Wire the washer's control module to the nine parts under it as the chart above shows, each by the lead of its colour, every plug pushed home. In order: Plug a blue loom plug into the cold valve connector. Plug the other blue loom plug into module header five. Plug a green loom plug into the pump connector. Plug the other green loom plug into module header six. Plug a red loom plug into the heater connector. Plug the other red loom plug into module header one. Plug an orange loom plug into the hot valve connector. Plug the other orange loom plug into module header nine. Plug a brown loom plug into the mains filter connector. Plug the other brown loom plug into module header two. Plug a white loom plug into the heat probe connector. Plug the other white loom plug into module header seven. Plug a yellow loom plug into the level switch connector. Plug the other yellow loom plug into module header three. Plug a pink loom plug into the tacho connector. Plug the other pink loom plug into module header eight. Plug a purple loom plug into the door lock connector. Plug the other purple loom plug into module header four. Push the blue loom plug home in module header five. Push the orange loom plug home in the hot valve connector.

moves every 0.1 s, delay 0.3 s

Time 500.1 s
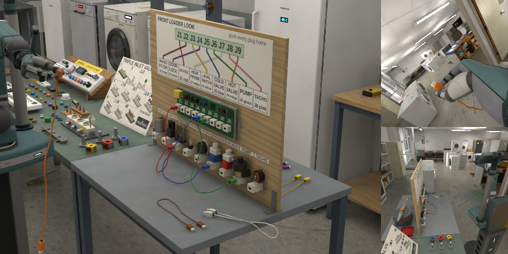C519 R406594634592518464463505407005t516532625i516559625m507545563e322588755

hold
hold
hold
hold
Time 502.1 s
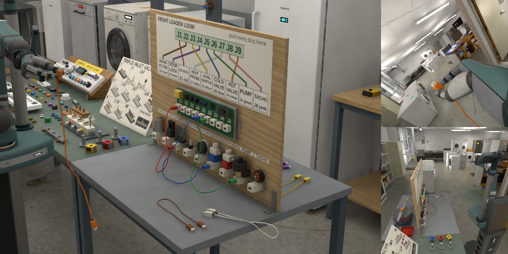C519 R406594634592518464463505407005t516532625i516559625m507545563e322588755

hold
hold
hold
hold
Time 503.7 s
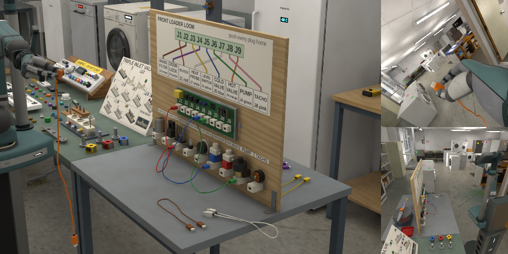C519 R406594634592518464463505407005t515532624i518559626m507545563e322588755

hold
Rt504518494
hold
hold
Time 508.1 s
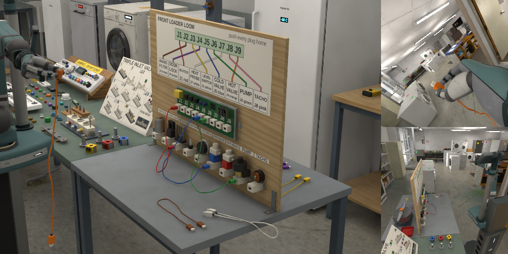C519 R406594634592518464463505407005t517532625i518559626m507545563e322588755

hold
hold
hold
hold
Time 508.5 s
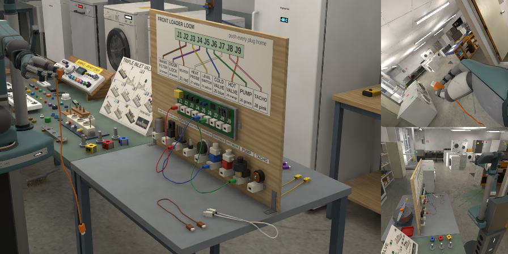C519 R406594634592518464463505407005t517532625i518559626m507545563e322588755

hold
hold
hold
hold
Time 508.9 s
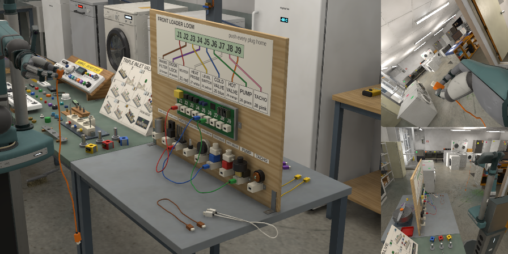C519 R406594634592518464463505407005t517532625i518559626m507545563e322588755

hold
hold
hold
hold
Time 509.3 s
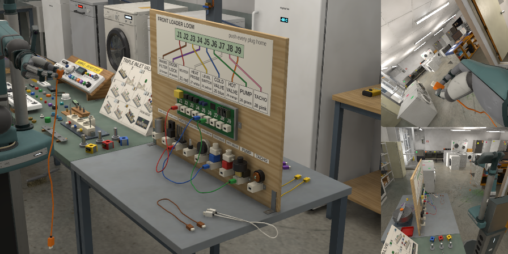C519 R406594634592518464463505407005t517532625i518559626m507545563e322588755

hold
hold
hold
hold
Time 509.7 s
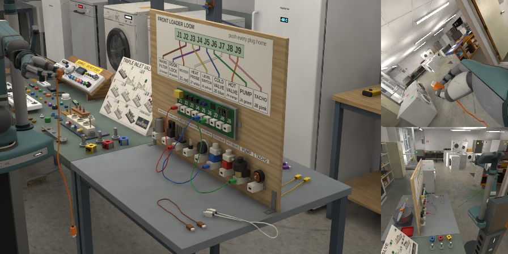C519 R406594634592518464463505407005t517532625i518559626m507545563e322588755

hold
hold
hold
hold
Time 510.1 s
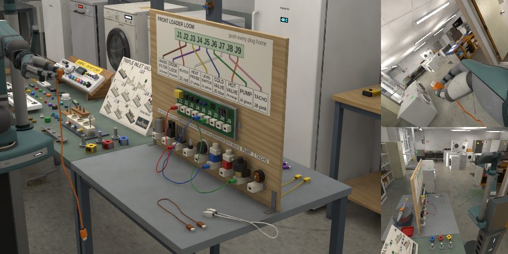C519 R406594634592518464463505407005t517532625i518559626m507545563e322588755

hold
hold
hold
hold
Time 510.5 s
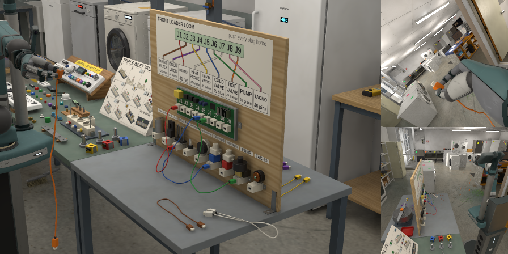C519 R406594634592518464463505407005t517532625i518559626m507545563e322588755

hold
hold
hold
hold
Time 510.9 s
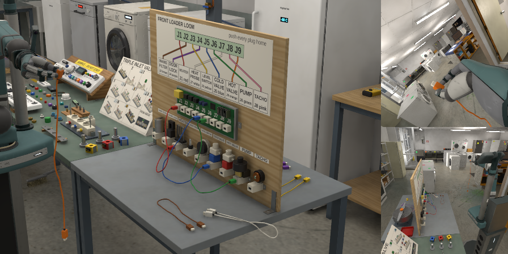C519 R406594634592518464463505407005t517532625i518559626m507545563e322588755

hold
hold
hold
hold
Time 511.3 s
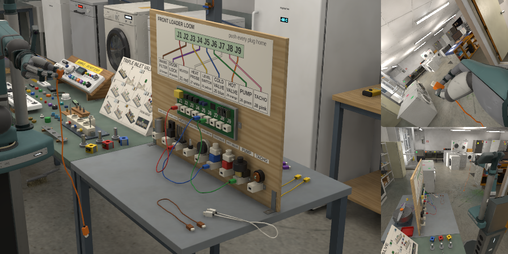C519 R406594634592518464463505407005t517532625i518559626m507545563e322588755

hold
hold
hold
hold
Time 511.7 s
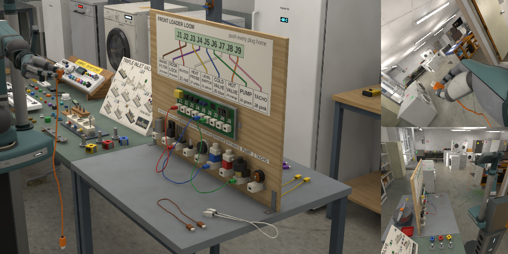C519 R406594634592518464463505407005t517532625i518559626m507545563e322588755

hold
hold
hold
hold
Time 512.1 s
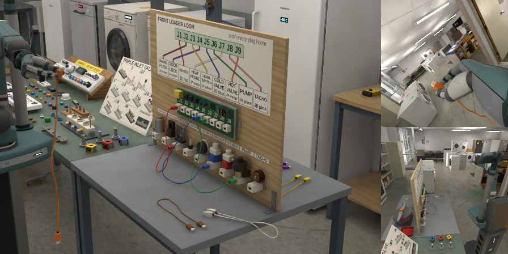C519 R406594634592518464463505407005t517532625i518559626m507545563e322588755

hold
hold
hold
hold
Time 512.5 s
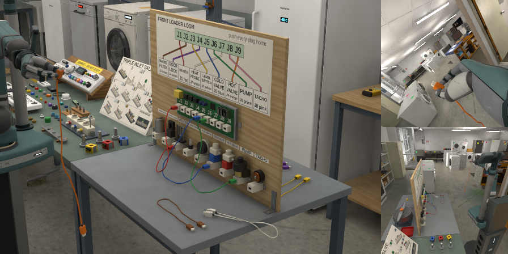C519 R406594634592518464463505407005t517532625i518559626m507545563e322588755

hold
hold
hold
hold
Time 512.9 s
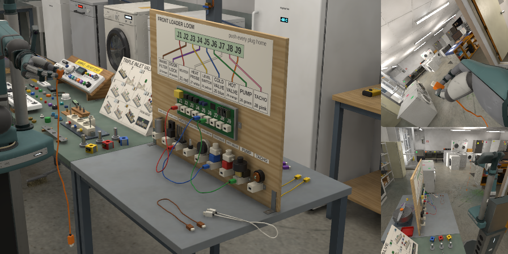C519 R406594634592518464463505407005t517532625i518559626m507545563e322588755

hold
hold
hold
hold
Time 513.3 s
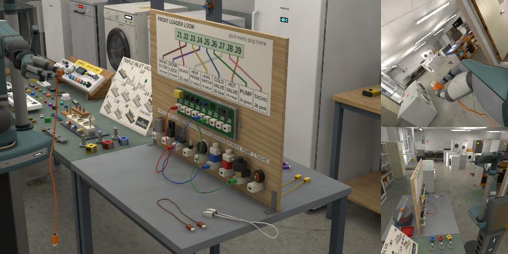C519 R406594634592518464463505407005t517532625i518559626m507545563e322588755

hold
hold
hold
hold
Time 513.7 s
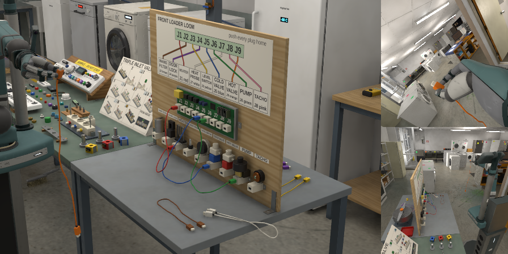C519 R406594634592518464463505407005t517532625i518559626m507545563e322588755

hold
hold
hold
hold
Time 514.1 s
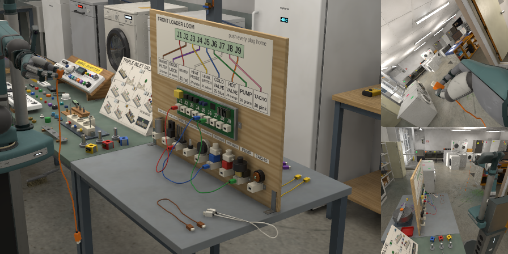C519 R406594634592518464463505407005t517532625i518559626m507545563e322588755

hold
hold
hold
hold
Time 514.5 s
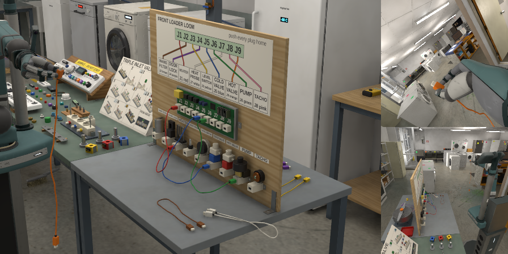C519 R406594634592518464463505407005t517532625i518559626m507545563e322588755

hold
hold
hold
hold
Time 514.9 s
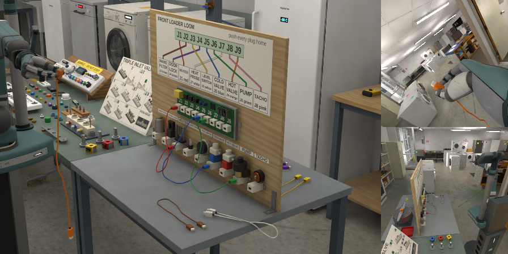C519 R406594634592518464463505407005t517532625i518559626m507545563e322588755

hold
hold
hold
hold
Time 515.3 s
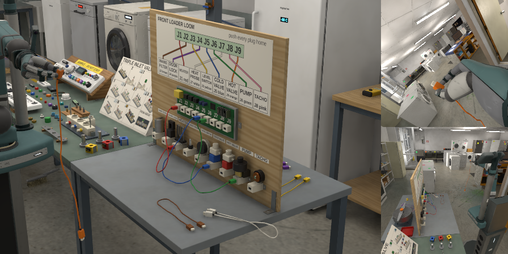C519 R406594634592518464463505407005t517532625i518559626m507545563e322588755

hold
hold
hold
hold
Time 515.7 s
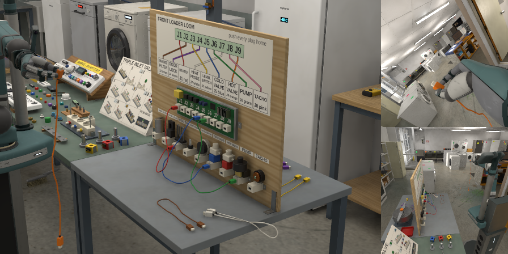C519 R406594634592518464463505407005t517532625i518559626m507545563e322588755

hold
hold
hold
hold
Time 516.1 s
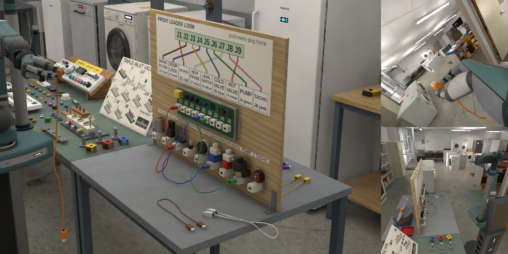C519 R406594634592518464463505407005t517532625i518559626m507545563e322588755

hold
hold
hold
hold
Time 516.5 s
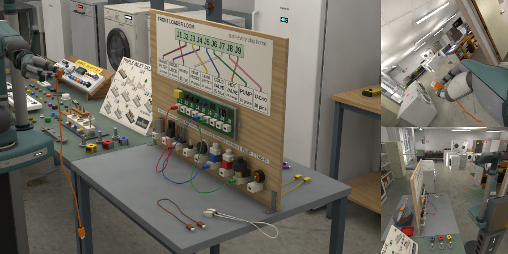C519 R406594634592518464463505407005t517532625i518559626m507545563e322588755

hold
hold
hold
hold
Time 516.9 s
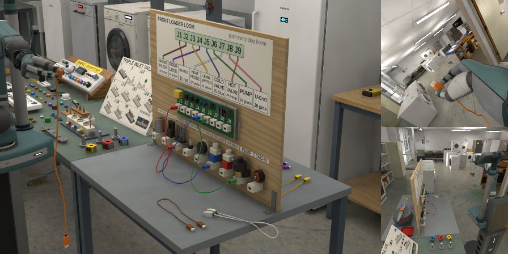C519 R406594634592518464463505407005t517532625i518559626m507545563e322588755

hold
hold
hold
hold
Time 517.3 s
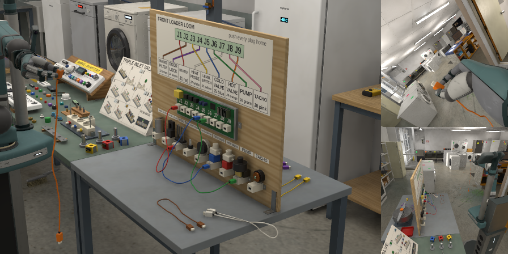C519 R406594634592518464463505407005t517532625i518559626m507545563e322588755

hold
hold
hold
hold
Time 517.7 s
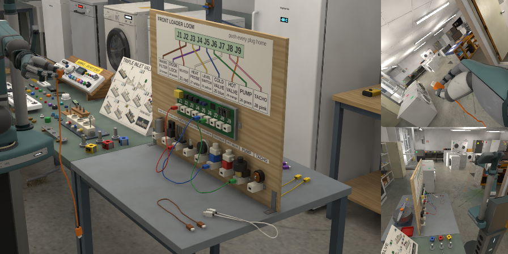C519 R406594634592518464463505407005t517532625i518559626m507545563e322588755

hold
hold
hold
hold
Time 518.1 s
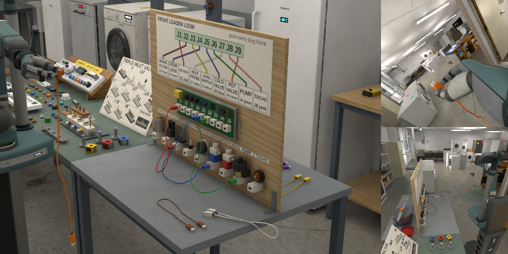C519 R406594634592518464463505407005t517532625i518559626m507545563e322588755

hold
hold
hold
hold
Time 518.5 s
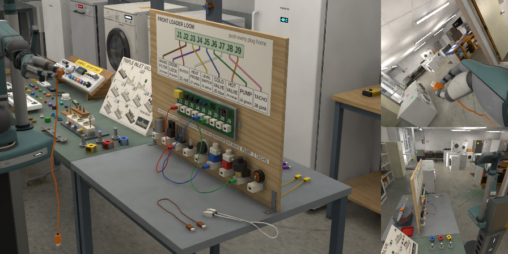C519 R406594634592518464463505407005t517532625i518559626m507545563e322588755

hold
hold
hold
hold
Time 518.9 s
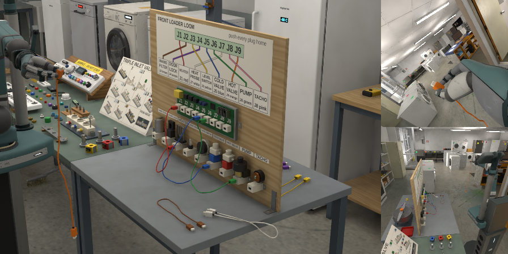C519 R406594634592518464463505407005t517532625i518559626m507545563e322588755

hold
hold
hold
hold
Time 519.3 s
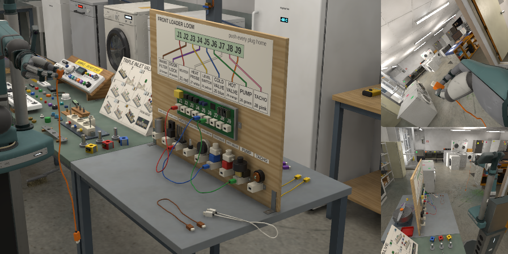C519 R406594634592518464463505407005t517532625i518559626m507545563e322588755

hold
hold
hold
hold
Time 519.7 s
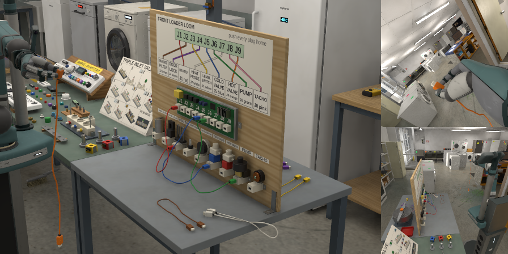C519 R406594634592518464463505407005t517532625i518559626m507545563e322588755

R501500501500500500500
R503500503500499500500
R507500506500498500500
R510500509500498501500
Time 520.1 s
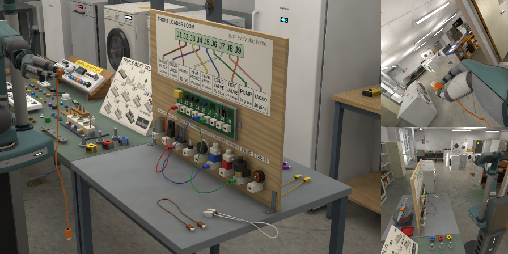C519 R406595634592518465463505407005t517532625i518559626m507545563e322588755

R514500512500497501500
R517500515500496501500
R520500519500495501500
R523500523500494501500
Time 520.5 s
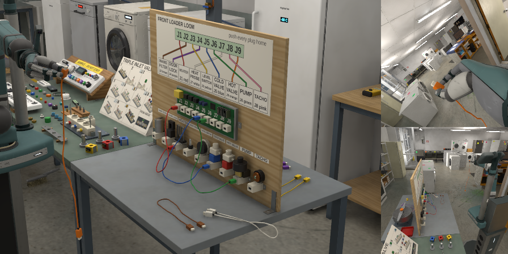C519 R409595636592518467465505406005t517532625i518559626m507545563e322588755

R527500527500493501500
R529500531500492501500
R532500536500491502500
R533500540500490502500
